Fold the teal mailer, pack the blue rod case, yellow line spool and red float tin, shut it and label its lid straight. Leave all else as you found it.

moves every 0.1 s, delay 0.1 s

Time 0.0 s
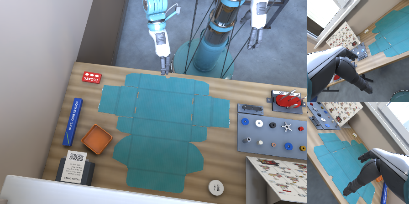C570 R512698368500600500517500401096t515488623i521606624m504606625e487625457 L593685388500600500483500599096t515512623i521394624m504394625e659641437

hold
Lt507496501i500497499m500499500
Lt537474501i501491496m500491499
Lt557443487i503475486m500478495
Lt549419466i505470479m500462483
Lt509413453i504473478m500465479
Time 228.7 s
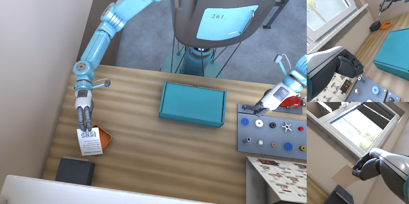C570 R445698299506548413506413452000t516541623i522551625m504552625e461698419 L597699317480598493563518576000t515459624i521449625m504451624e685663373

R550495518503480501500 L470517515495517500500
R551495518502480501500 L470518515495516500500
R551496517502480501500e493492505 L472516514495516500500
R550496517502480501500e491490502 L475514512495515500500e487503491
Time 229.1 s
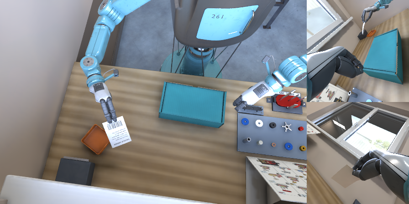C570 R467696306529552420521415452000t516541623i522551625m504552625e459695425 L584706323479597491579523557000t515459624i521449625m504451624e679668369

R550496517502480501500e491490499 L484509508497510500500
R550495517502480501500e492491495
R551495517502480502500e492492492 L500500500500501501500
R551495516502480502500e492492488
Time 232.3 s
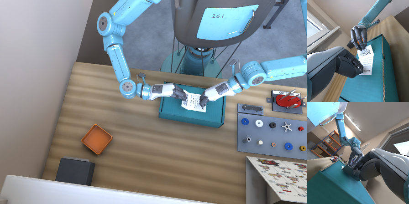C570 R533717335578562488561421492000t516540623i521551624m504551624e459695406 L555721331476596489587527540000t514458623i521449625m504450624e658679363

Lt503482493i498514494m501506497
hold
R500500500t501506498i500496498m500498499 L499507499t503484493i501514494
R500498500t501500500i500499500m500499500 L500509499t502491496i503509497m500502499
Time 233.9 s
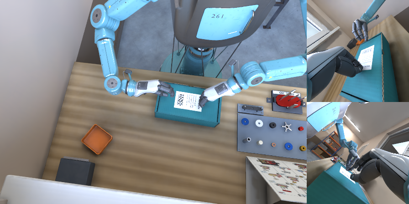C570 R518714338578562487561421492020t516528624i521563625m504563625e454690410 L554721331475596488587528540000t514453622i520448626m504451624e658680363

Lt504486494
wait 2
R491493504t500495500i500506500m500507500 L503498499
R482485510e496495514 L499489499
R477482514i500505500m500505500e495493518 L480485502m501506497
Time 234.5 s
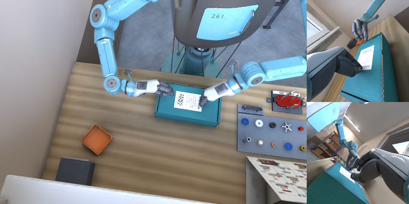C570 R517713338578562488561421492020t516529624i521564625m504565625e453689410 L555721331476596489588527540000t512454622i517447626m503451625e658680363

R477482514e497495517 L463489506
R476483513t500499500e498496515 L465499506
R476483513 L477507504
R477482514 L490513502
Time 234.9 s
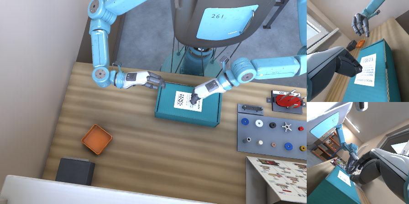C570 R507706344578562487561421492029t515525624i521569625m504569625e451687418 L544717333476597489588526540000t512454622i517448626m504451625e648680360

R479483513e497494512 L497516501
R487490507e500499507 L500512500t504489495i503514495m501504498
R495497502 L501505501t504490496i503513495
L500498500t504486494i501516493m501506497
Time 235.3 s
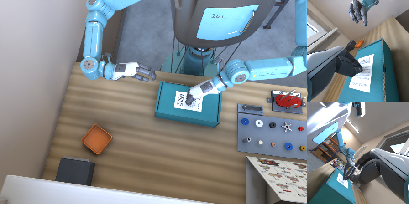C570 R499699348578562487561421492029t515525624i521569625m504569625e450684422 L541721333476596489587527540000t513454622i517448626m504451625e646682361

L498490501
L486486503i496512494
L476489505i494507496
R500500500 L476498504
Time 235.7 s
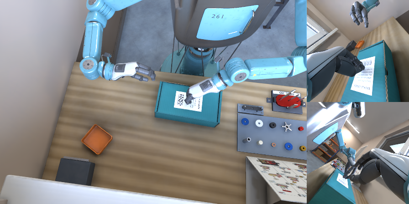C570 R499699348578562488561421492029t515525624i521569625m504569625e450684422 L540719333476596489588526541000t515452622i525455624m504451625e644681360

L485507502i497510496
L494514501i499511495
L498517501
L500512500t506491496i502507497m500506497
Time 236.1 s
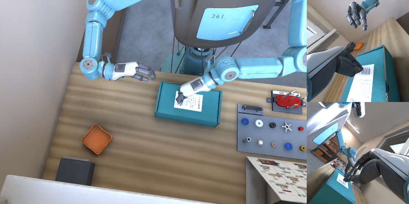C570 R499699349578562488561421492029t515525624i521569625m504569625e450684422 L532720335476597489588526541000t511452621i518454624m504449626e637683360

Lt505498499i504501500m500503499
Lt503505501i503497502m500501500
L501507500i501497501m500500501
Li501498501m500499501
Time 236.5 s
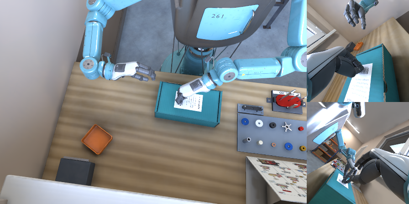C570 R499699349578562488561421492029t515525624i521569625m504569625e450684422 L531721335475596488587527540000t512453621i522453625m503450625e637684360

Lt501504501
Li501497501m499498501
L501500500501499499500t500506501i501495502m499497502e500496497
L501486500t500512502i502489503m498490503
L507473501t500518502i503480504m499487502
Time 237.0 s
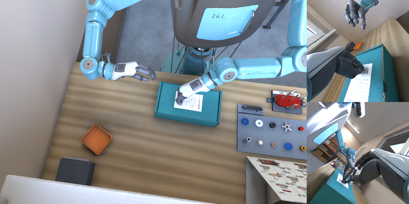C570 R499699349578562488561421492029t515525624i521569625m504569625e450684422 L532721335476597489587526541000t512457622i523450626m503448626e636683360

L518468504t500515501i501483502m500485501
L532471507t501509500i499488500m501490499
L541472510t501504500m501495499
L548476510t501501501i498500498m501499499
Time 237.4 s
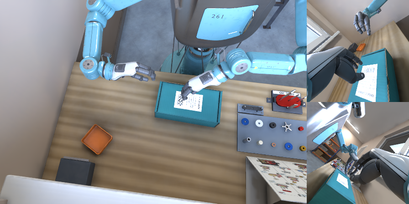C570 R499699349578562488561421492029t515525624i521569625m504569625e450684422 L541708337476596489587526541028t513474623i524431628m502432627e643678358

L552483507t501500501i498502498
L555489505m501501500e553484515
L556491504t501499500i499501499
L556492503
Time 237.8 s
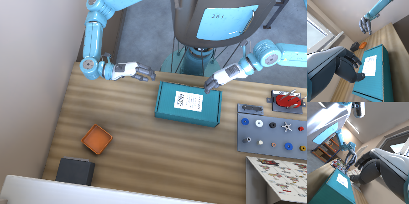C570 R499699349578562488561421492029t515525624i521569625m504569625e450684422 L562701340476596488587527541027t514474624i522432626m504432626e664673362

L556492503t501499500m500501499
L544494502
L522497501
hold
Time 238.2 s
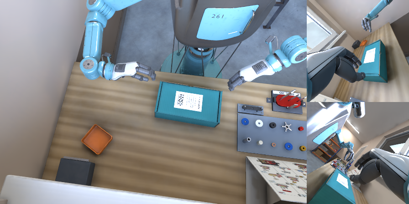C570 R499699349578562488561421492029t515525624i521569625m504569625e450684422 L582698341476596488587527541025t515474624i521433626m504433625e684666373

hold
L500500500
hold
hold
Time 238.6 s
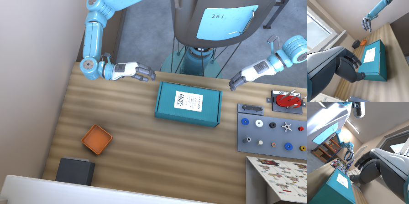C570 R499699349578562488561421492029t515525624i521569625m504569625e450684422 L583698341476596489587526541025t515473624i521433626m504433625e685666374

hold
hold
hold
hold
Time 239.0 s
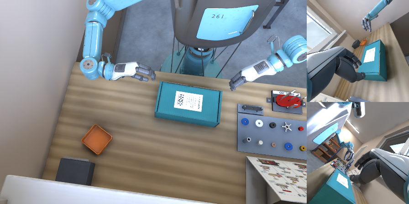C570 R499699349578562488561421492029t515525624i521569625m504569625e450684422 L583698341476597489587526541025t515473624i521433626m504433625e685665374

hold
hold
hold
hold
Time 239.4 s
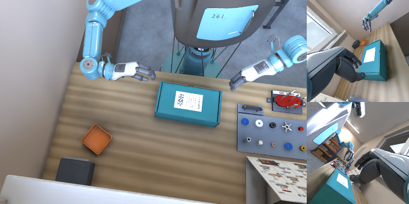C570 R499699349578562488561421492029t515525624i521569625m504569625e450684422 L583698341476597489587526541025t515473624i521433626m504433625e685665374

done
